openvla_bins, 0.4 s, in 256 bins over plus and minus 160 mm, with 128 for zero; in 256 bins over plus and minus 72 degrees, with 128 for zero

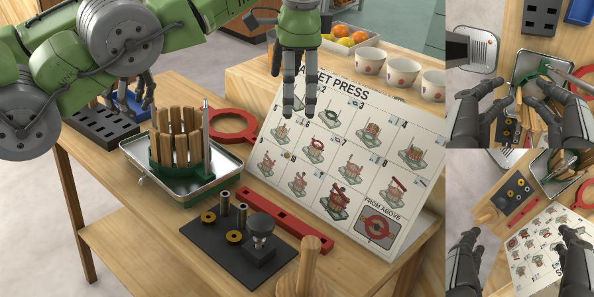R 121 -106 810, -1 81 59, -4 -59 81, 126, tips 18 -74 147, 18 74 147, -18 74 147, -18 -74 147. L -208 -99 1064, -1 81 58, 61 -46 64, 53, tips 18 34 147, 18 -34 147, -18 -18 147, -18 18 147. Base. Camera 728, 1 -81 -58

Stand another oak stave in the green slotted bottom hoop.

128 128 128 128 128 128 255 128 128 128 128 128 128 128 128 128 128 128 128 75 108 169 129 95 105 107 128 128 128 128 128 128 128 128 128 128 128 128 128 128 128
